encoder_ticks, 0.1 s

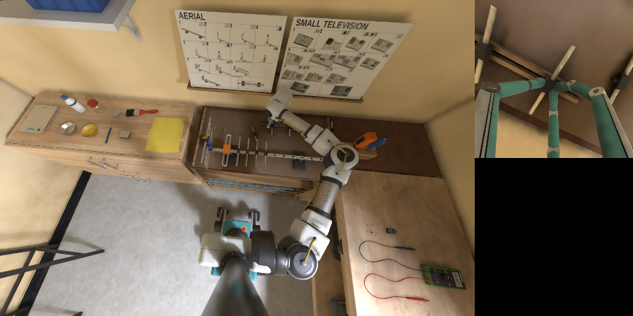R joints 106 30 -102 82 91 -78 -38, 755 -156 41, 14 0 -99, 0 100 0, 7, tips 0 -22 199, 4 1 200, -4 2 200. Torso joints 236. Base. Camera 165 -1 932, 36 4 -93, 10 -99 0
3255,2389,891,2983,3083,1157,1620,7,0,-22,199,4,1,200,-4,2,200,236,0,0,2048

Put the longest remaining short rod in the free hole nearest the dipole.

3291,2430,898,3070,3091,1136,1657,32,0,2,190,-29,-17,181,29,-16,181,236,0,0,2048
